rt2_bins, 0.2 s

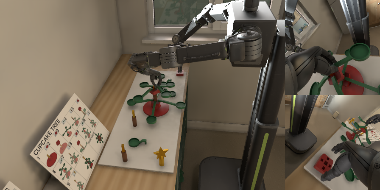R 400 -420 64, -1 0 -100, -8 100 0, 77, tips 13 -5 104, 20 84 105, 6 84 105, -8 34 56, -18 33 50. L 490 16 196, -11 8 -99, 71 70 -2, 7, tips 13 -30 105, 19 -50 105, 5 -50 105, -9 -36 47, -18 -35 43. Base. Camera 249 1221 991, 22 -79 -57, -97 -21 -8

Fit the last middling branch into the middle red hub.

0 128 128 128 128 128 128 13 128 128 128 128 128 128 128 128 128 128 128 128 128 128 128 128 128 125 128 128 128 255 128 128 128 128 128 128 128 128 128 128 128 128 128 128 128 128 128 128
